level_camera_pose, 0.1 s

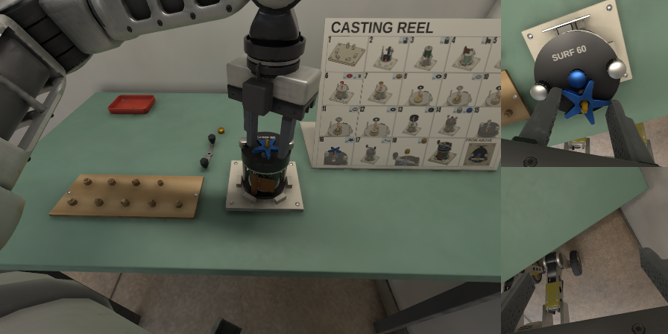R 465 129 121, 0 100 0, 93 0 -37, 110. L 27 218 269, 0 100 0, 84 0 -54, 47. Base. Head 22 45. Camera 1203, 0 71 70, 100 0 0
R616532280500600500593500463110 L507554317500600500584500446047 B500500500 E500500

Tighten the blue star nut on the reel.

L507554317500600500547500412038
